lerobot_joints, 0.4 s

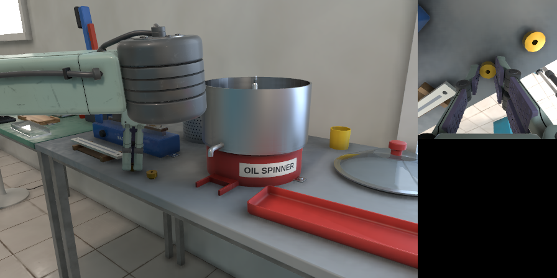R joints 68 92 -85 131 101 -91 -79, 567 2 786, -9 7 -99, -62 -79 0, 22. Torso joints 581. Base. Camera 146 -601 1048, 73 63 -29, 65 -76 -2
{"j1.pos": 67.8, "j2.pos": 91.6, "j3.pos": -85.4, "j4.pos": 130.8, "j5.pos": 100.6, "j6.pos": -91.0, "j7.pos": -78.6, "grip.pos": 19, "t1.pos": 580.8, "forward.pos": 0.0, "left.pos": 0.0, "turn_left.pos": 0.0}

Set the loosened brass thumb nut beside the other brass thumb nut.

{"j1.pos": 67.9, "j2.pos": 91.6, "j3.pos": -85.5, "j4.pos": 130.9, "j5.pos": 100.4, "j6.pos": -91.0, "j7.pos": -78.6, "grip.pos": 30, "t1.pos": 580.6, "forward.pos": 0.1, "left.pos": 0.0, "turn_left.pos": 0.0}
